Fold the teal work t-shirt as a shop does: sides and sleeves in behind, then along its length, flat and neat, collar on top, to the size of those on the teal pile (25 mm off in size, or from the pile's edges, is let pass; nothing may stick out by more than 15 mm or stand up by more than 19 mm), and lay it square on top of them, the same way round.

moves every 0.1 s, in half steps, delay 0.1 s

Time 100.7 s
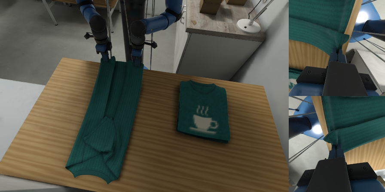C559 R445671417500600496485496401006e412630490 L493671410499600497515503599007e544628472

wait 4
B495500500
B484499500
B470499500
B458499500
B449498500
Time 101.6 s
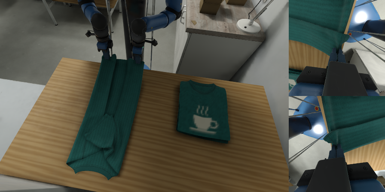C559 R447672425500600497485497401006e413630496 L494672418499600498515503599007e545628478

B443498500
R500498502 B439498500
B439498500
B443498500
B449498500
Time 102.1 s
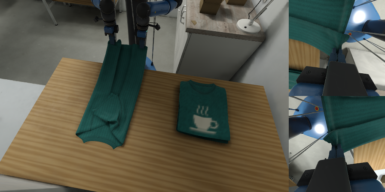C559 R452671458500600496485496401006e418630527 L500671451499600497515503599007e550628509

B457498500
B468499500
B481500500
hold
hold
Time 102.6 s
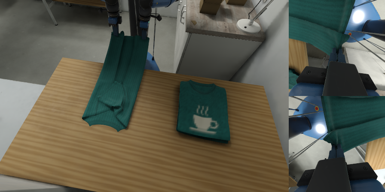C559 R455671476500600496485496401006e421630548 L503671469499600496515504599007e554628530

hold
hold
hold
hold
hold
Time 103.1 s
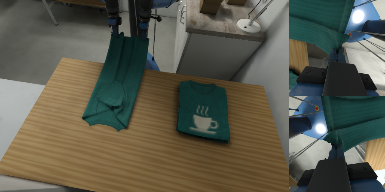C559 R455671475500600496485496401006e421630547 L502671468499600497515503599007e554628530

hold
hold
hold
hold
hold
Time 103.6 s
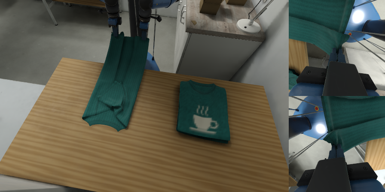C559 R455671475500600496485496401006e421630548 L502671468499600497515503599007e554628530

R499488496494500501500 L499488496494500501500
R498478488490500501500 L498478488488500502500
R498466482484502502500 L496466480484500502500
R495458476478502505500 L495458474478500503500
R495454474476500505500 L494454470474502503500
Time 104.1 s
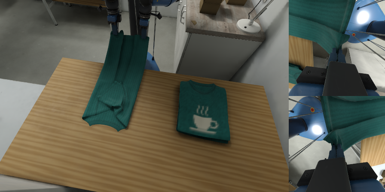C559 R454666472498599487484487402006e421630548 L502666465498599487515513598007e555628530

R495454472476500505500 L496454470474502503500
R494456470478502505500 L496454468478500505500
R496456468478502503500 L494454467480500504500
R495456464478500503500 L494456465480500503500
R494456465480500504500 L493456463480500503500
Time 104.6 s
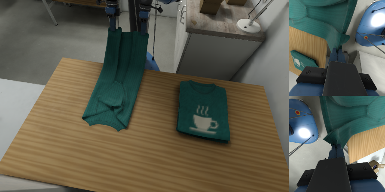C559 R453653464494594466484465408006e420630548 L501653456494594466515534593007e556628529

R492458465480500504500 L493458461480502503500
R493460463480500503500 L493460461480502503500
R493462461482502502500 L493462461480500504500
R491464459484502504500 L493464459482500504500
R493466457484500504500 L493468457484500502500
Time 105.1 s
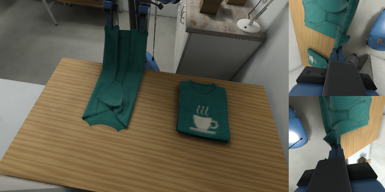C559 R451642453492586450485449415006e422631544 L499642445491586450514551585007e552629526

R493468457484500504500 L490470455486500502500
R491472457486500502500 L490472453486500502500
R490474455486500502500 L492472455486500502500
R493480463488500503500 L494478465488500502500
R495486474490502503500 L495486474490500501500
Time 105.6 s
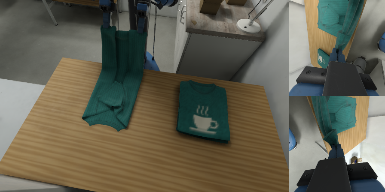C559 R449634441489579439487438422006e426632538 L496634433490579439514562578007e546631521

R498492488 L498492486
hold
R500500500
hold
hold
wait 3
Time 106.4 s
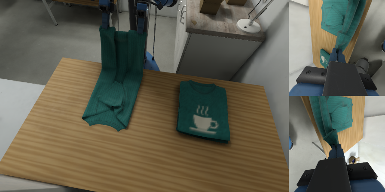C559 R448633439488577437487436425006e427632536 L496633430489577437513564576007e544631519

B501500500
B505500500
B511500500
B517500500
B522501500
B527501500
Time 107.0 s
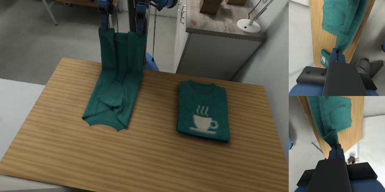C559 R447633434488577437487436425006e426632532 L495633425489577437513564575007e544631515

B531501500
B535501501
B537501501
B539501500
B541501500
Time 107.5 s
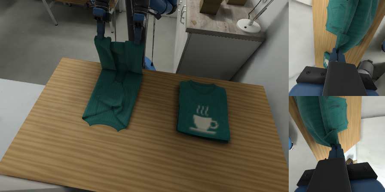C559 R444633415488577437487436425006e423632514 L492633407489577437513564576007e541631498

B542501500
B541501500
B540501500
R500498502 B539501501
B537500501
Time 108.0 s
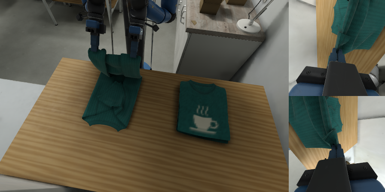C559 R441633392488577437487436424006e420632492 L489633384489577437513564576007e537631476

B533500500
B529501500
B525501500
B521500500
B515500500
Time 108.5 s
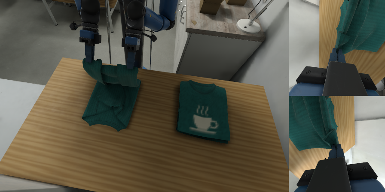C559 R438633376488577437487436424006e417632475 L486633368490577437513564576007e534631458

B509501500
B504500500
L501498504
hold
hold
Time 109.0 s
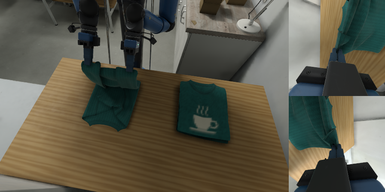C559 R437633373488577437487436424006e416632470 L485633364490577437513564576007e533631454

hold
hold
hold
hold
hold
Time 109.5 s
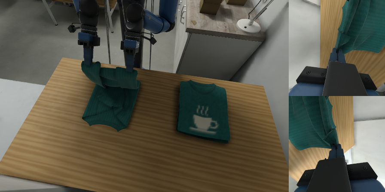C559 R437633373488577437487436424006e416632470 L485633364490577437513564576007e533631454

hold
hold
hold
R499502496502500500500 L499502496502500500500
R497504492 L497504492
R497508488504500499500 L497508488504500499500
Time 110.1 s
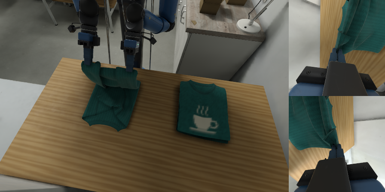C559 R437633372488577437487436424006e416632470 L485633364490577437513564576007e533632453

R494510487506500499500 L494510487506500499500
R494514483508500499500 L494512483508500499500
R494516481510500497500 L493516479510500499500
R491518477512500497500 L491518475510502499500
R491522477512500498500 L491522475512502497500
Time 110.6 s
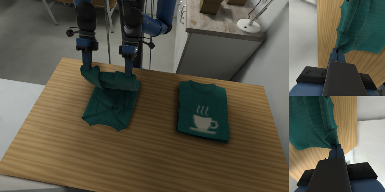C559 R436637368490581442486441420006e418632465 L484637360490581442514559580007e529632448

R493524475512502498500 L491524475514500496500
R491526473514502498500 L493524473514500498500
R491528473514500496500 L493526473514500498500
R493528475514500496500 L493528473514500498500
R493528477514500498500 L491528477514502498500
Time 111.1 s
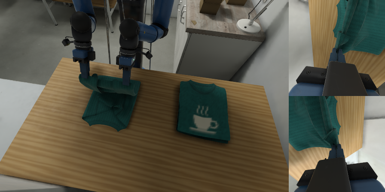C559 R433644361491588453484452414006e421632456 L481643352492588453516548586007e522632439

R495528478514500498500 L493528477514502498500
R495528478514500496500 L495528478514500496500
R496530480516500496500 L497530478514500496500
R496532480516500498500 L495532478514500498500
R497532480514500498500 L496532480516500498500
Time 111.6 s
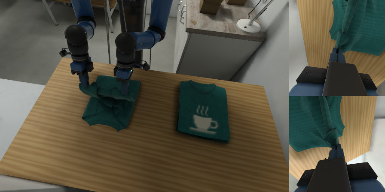C559 R432652355494594466483465408005e422631446 L480652346494594465517535592007e518631430

R496532482514500498500 L496532480516500496500
R496532482516502496500 L498532482516500496500
R498534482516502496500 L498534482516500498500
R498536484516500498500 L496536482514500498500
R496536486516500498500 L496536484514500498500
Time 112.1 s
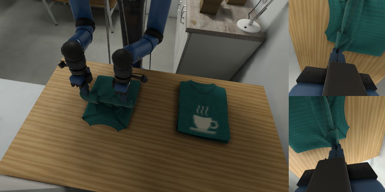C559 R431662350496598480481480404005e423628437 L479661340496598480518520596006e514629420

R496534486514500496495 L498536486516500496500
R498534486514500496500 L498536486516500496500
R498536488516500496500 L498536488516500498500
R497536490516500498500 L499536490514500498500
R497536490514500498500 L499536490514500496500
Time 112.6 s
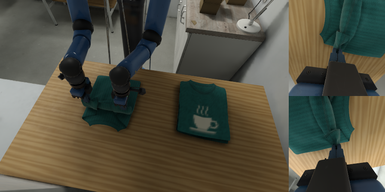C559 R430672346499600495481495402004e423625427 L478672336499600495519505598006e511626411

R499536492512500497500 L497536492514500496500
R499536494512500497500 L497536492512500498500
R499534494512500498500 L499534492512500498500
R499532494512500498500 L499532494512500498500
R499530494510500497500 L499530496510500499500
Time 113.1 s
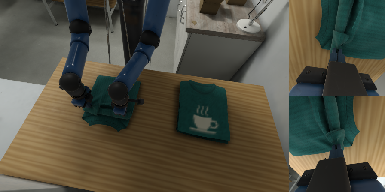C559 R430682343501600508481508402004e423621419 L477682334502600508518492598006e508621403

R499526496508500497500 L499528496508500499500
R500522498508500499500 L500522498506500499500
R500518500506500499500 L500518500506500499500
R500514498504500499500 L500514500
R498512500504500499500 L500510498504500499500
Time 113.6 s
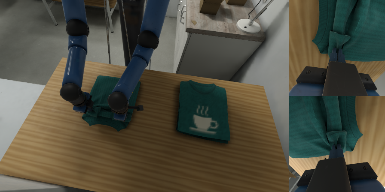C559 R430689342503599515481516403004e423616412 L477689333503599516518484597006e506617397

L500506500
R500502500
hold
L500502502
hold
hold
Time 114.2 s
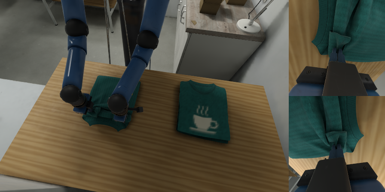C559 R430691342503598517481517403004e423615410 L477690333503598517518483597006e505616395

R500492500e500492500 L500494502e500492500
R500478500e500476500 L500480502e500478500
R500464500e500464500 L500464502e500464500
R500452500e500460500 L500450500e500460502
R500446502e500460502 L500446500e500460502
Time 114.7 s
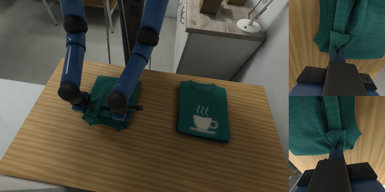C559 R429685342503598517481517403004e423611410 L477685333503598517518482597006e505612395

R500454502e500460500 L500454502e500460502
R500460500e500458498 L500460502e500460500
R500460500e500458498 L500460500e500460500
R500460500e500458500 L500460498e498458498
R500460500e500458498 L500462500e498458498
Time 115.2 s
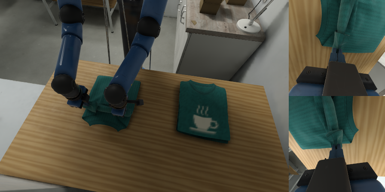C559 R430672342503598517481517403004e423600410 L477672333503598517518482597006e505601395

R500464500e500458498 L500464502e498458498
R500474502e499460496 L500474500e498460498
L500488500
hold
hold
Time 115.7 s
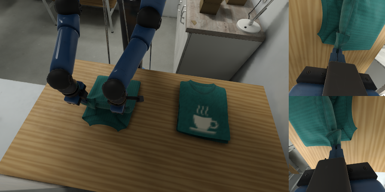C559 R430666342503598517481517403004e423590410 L477666333503598517518482597006e505591395

hold
R500498500
hold
hold
hold
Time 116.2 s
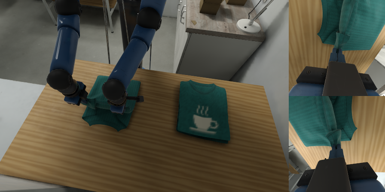C559 R430666342503598517481517403004e423590410 L477666333503598517518482597006e505591395

R501496504 L501498504498500500500
R501494510498500500500 L501494510
R504492516496500501500 L504492516496500501500
R504490520496500501500 L504488518494500501500
R505486524494500501500 L505486524494500501500
